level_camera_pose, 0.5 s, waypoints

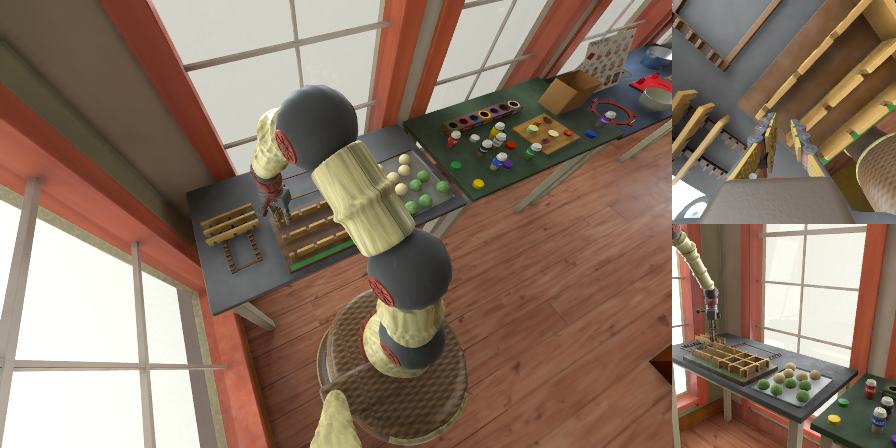R -195 815 492, 2 100 0, 95 -2 -31, 22. Base. Camera 1726, 0 87 50, 100 0 0
R451704373502600500595498469022 B500500500

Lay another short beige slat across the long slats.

R403705367501600500561500421022
